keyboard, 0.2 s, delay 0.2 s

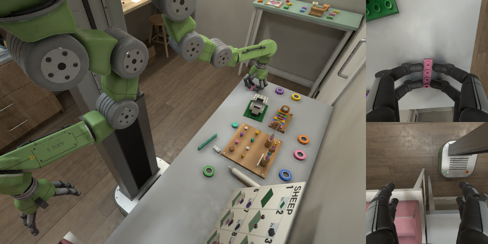R -416 684 218, 0 100 0, 59 0 80, 126, tips 18 -74 147, 18 74 147, -18 74 147, -18 -74 147. L 404 788 922, 0 100 0, -73 0 68, 14, tips 19 16 131, 18 -14 131, -18 -14 130, -18 14 131. Base. Camera 786, 0 76 65, 100 0 0

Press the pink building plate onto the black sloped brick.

L> r8 x14 thumb 0 -1 -1 index 0 5 -2 middle 0 7 -2 ring 0 -8 -2
